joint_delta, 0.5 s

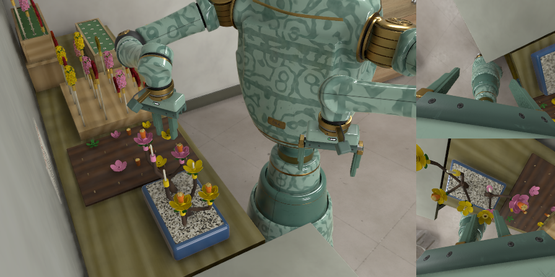R joints 76 38 -65 111 132 -137 109, 432 -169 286, 0 0 -100, 18 -98 0, 33. L joints 107 60 -108 143 -122 97 -103, 294 222 261, 0 0 -100, 41 -91 -1, 110. Torso joints 387. Base. Camera 1011 473 949, -59 -51 -63, -62 79 -6

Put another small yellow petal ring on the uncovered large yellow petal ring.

R446393477465402525538497 L501501501500502501499500 B500500500
